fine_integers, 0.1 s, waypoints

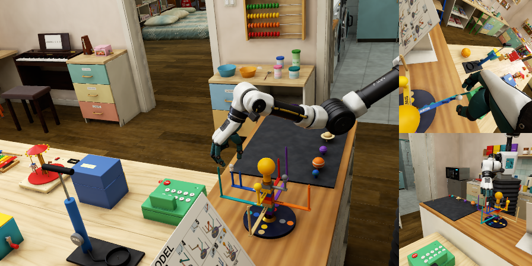R 627 -395 229, -12 4 -99, 98 -18 -12, 44, tips 15 17 124, 23 76 125, 7 76 125, -10 41 62, -21 39 56. Base. Camera 1083 556 894, -31 -83 -46, -90 41 -13
62679,-39489,22913,-23365,-19377,967,4390,1465,1721,12418,2341,7598,12543,655,7624,12486,-1018,4105,6153,-2148,3936,5559,0,0,0

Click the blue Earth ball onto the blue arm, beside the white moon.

60177,-39163,26049,-23265,-19313,919,4414,1474,1718,12421,2308,7627,12532,652,7637,12482,-1027,3944,6363,-2168,3920,5922,-26,-12,6
